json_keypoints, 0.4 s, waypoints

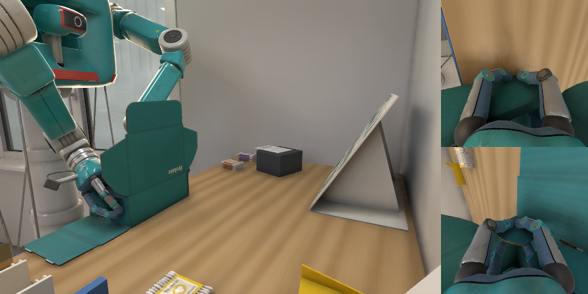R 363 -135 818, 72 -11 -68, -37 77 -52, 7, tips 0 -11 122, 11 0 123, 0 10 123, -10 0 123. L 399 61 797, 45 12 -89, 71 55 43, 15, tips 0 15 120, 14 0 120, 0 -14 118, -13 0 119. Base. Camera 747 -558 1057, -33 92 -20, 94 33 -2
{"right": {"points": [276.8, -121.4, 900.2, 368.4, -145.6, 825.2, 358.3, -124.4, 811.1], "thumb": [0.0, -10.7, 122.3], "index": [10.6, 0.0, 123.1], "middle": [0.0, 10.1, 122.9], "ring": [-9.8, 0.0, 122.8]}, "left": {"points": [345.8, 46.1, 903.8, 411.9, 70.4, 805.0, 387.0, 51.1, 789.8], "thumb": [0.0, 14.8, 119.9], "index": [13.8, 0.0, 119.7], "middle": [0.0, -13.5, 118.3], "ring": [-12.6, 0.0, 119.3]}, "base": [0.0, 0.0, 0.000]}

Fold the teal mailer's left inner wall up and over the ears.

{"right": {"points": [296.3, -126.6, 926.9, 370.8, -159.1, 834.1, 342.7, -113.7, 813.3], "thumb": [0.0, -28.3, 122.6], "index": [27.0, 0.0, 122.7], "middle": [0.0, 27.5, 122.5], "ring": [-27.6, 0.0, 122.6]}, "left": {"points": [345.1, 44.4, 899.2, 406.3, 65.6, 797.7, 392.2, 54.4, 788.9], "thumb": [0.0, 6.8, 115.9], "index": [2.8, 4.0, 113.7], "middle": [2.0, -11.5, 119.2], "ring": [-6.6, 4.0, 116.3]}}
